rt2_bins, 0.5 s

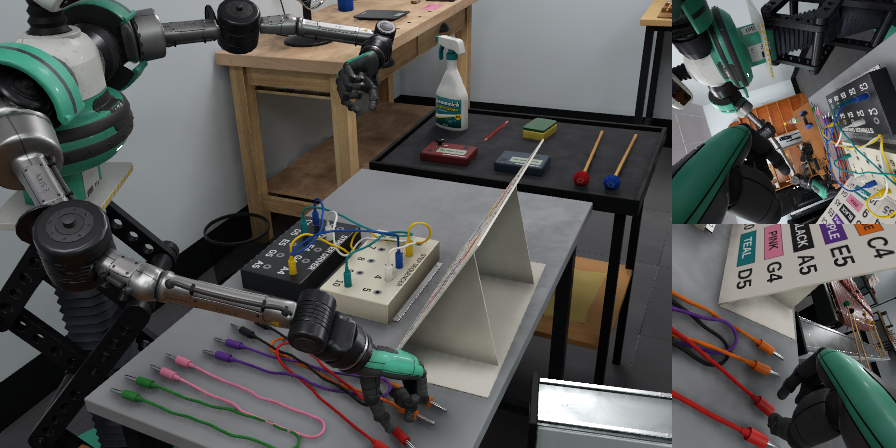R 598 -484 841, 14 -21 -97, 83 57 -1, 8, tips 15 30 124, 16 63 126, 6 44 74, -10 40 66, -21 39 60. L 563 202 1074, 26 -86 -43, 95 30 -1, 8, tips 15 -30 124, 15 -63 125, 6 -43 74, -10 -40 66, -22 -39 59. Base. Camera 580 -1249 1550, -6 89 -46, 100 3 -7

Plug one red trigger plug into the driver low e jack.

0 129 128 108 128 127 129 232 128 128 128 128 128 128 128 128 128 128 128 128 128 128 128 128 128 128 128 128 128 232 128 128 128 128 128 128 128 128 128 128 128 128 128 128 128 128 128 128
